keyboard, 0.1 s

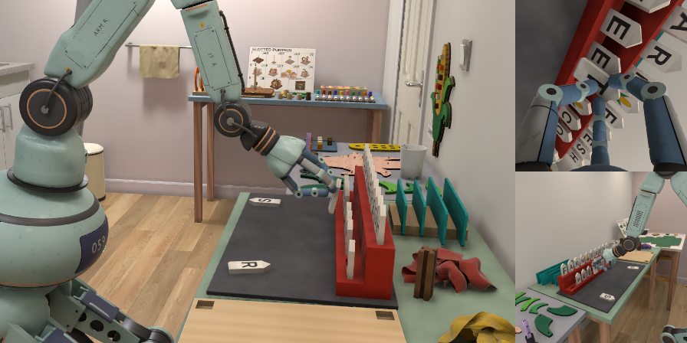R 158 366 1176, 81 58 -3, 58 -81 -7, 21, tips 0 -13 144, 20 8 146, -19 8 146. Base. Camera 1204, 1 27 96, 100 -2 0

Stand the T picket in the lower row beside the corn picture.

> d6 f2 s7 k1 e1 l3 x14
